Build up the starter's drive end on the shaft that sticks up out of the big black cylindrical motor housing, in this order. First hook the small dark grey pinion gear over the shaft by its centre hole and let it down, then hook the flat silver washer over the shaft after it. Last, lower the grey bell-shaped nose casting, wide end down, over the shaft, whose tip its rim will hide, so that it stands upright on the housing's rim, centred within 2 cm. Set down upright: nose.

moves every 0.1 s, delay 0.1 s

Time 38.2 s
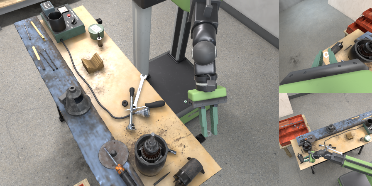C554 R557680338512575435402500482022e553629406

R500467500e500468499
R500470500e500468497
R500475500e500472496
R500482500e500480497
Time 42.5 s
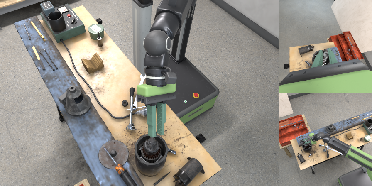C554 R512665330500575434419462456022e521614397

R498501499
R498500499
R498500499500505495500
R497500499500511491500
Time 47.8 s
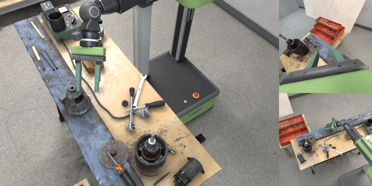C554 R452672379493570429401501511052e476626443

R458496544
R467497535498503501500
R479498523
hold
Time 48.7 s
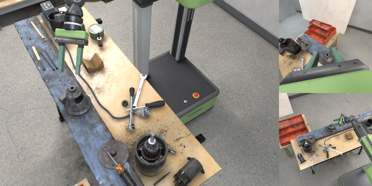C554 R435671396489567427401500516052e464626459

R500513500e500514500
R500523500e500522499
R500530500e500528499
R500532500e500531499
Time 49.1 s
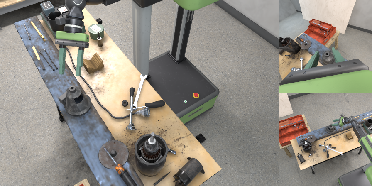C554 R435675396489567427401500516052e464629459

R500529500e500529500
R500520500e500520500
hold
hold
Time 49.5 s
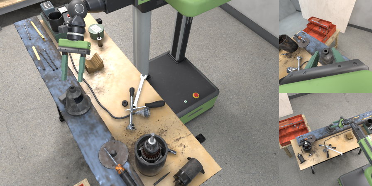C554 R435683396489567427401500516052e464638459

hold
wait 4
R500503496502498500500
R500507492504497500500
R499510489506495500500
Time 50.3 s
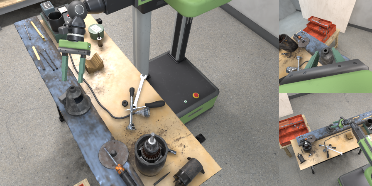C554 R435684396489567427401500515052e464638459

R499513487508495500500
R498512487508495499500
R499512488507495499492
R499509491506496499500
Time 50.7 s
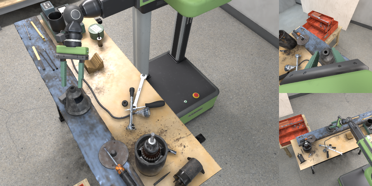C554 R435687392493573432400500510050e461638453

R499507494505497500500
R500504496503498500500
R500502498
hold
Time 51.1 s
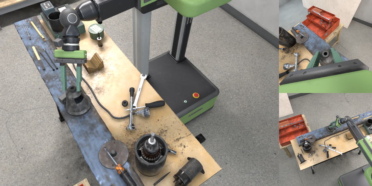C554 R435689390496576435400500507044e458638448

R500500500500500500460
R500500500500500500460
R500500500500500500466
hold
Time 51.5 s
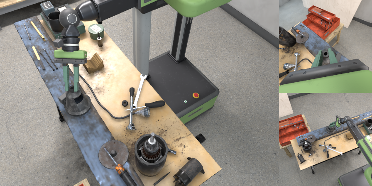C554 R435689390496576435400500506023e458638448

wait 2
R500499499
R500495499e500495499
R500489499e500489499
R500481500e500482500
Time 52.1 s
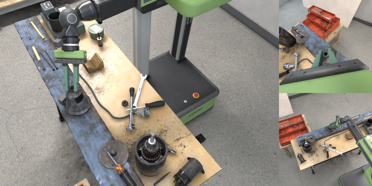C554 R434689390496576435400500506022e458638448

R501474501e501476501
R501467501e501472504
R500461501e501469505
R500460501e501468505
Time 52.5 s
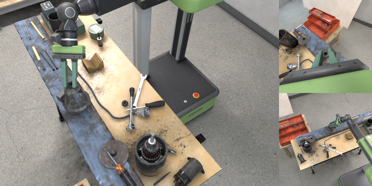C554 R435682390496576435400500506022e458632448

R500461501e501468504
R500463500e501468502
R500463500e501468502
R500463500e501468501
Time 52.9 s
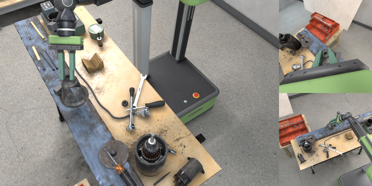C554 R434671390496575434400500506022e458622449

R501463501e501468501
R501464501e501468501
R501463501e501468502
R500464501e501468501
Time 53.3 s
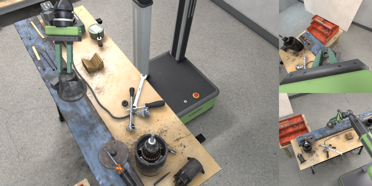C554 R435661390496575434400500506022e458612449

R500463500e501468501
R500463500e500468501
R500464500e501468501
R501464501e501468501
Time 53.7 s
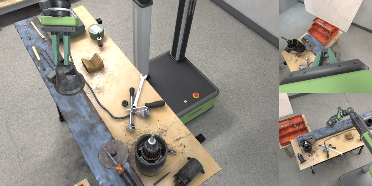C554 R434651390496575434400500506022e458602449

R501464501e501468501
R501465501e501468500
R500468500e500468498
R500473500e500471497
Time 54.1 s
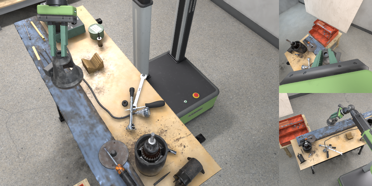C554 R435641390496575434400500506022e458592449

R500480500e500479497
Re500488498
hold
hold
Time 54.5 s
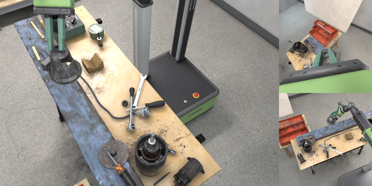C554 R434635390496576435400500506022e458584448

hold
R507499493
R515500483
R527500469501500500500
R536501459501499500500
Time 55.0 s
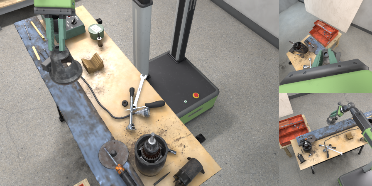C554 R436635388496576435400500506022e459584446

R545501451501499500500
R550501448501499500500
R554501447501499500500
R557500447501498500500
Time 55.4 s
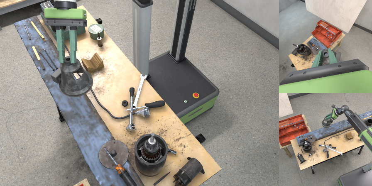C554 R447636375497577436400500506022e468584434

R559500449
R560499450
R562499452500498501500
R563498454
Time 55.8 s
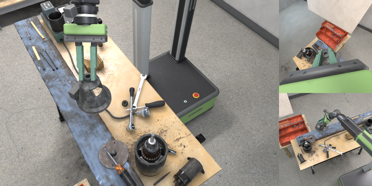C554 R465636358498578437400500504022e482584420

R565498456499498500500
R566498458499498500500
R565497461
R563497464499498500500
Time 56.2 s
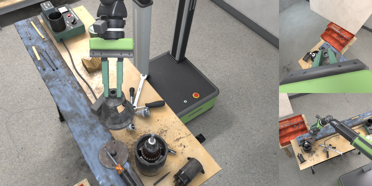C554 R484636344498577437400500503022e498584408

R557497470498498500500
R550498475
R540498481
R530498486499499500500
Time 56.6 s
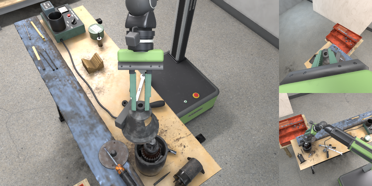C554 R502635333499577436400500501022e513584399

R519498492
R510499497500499500500
hold
hold
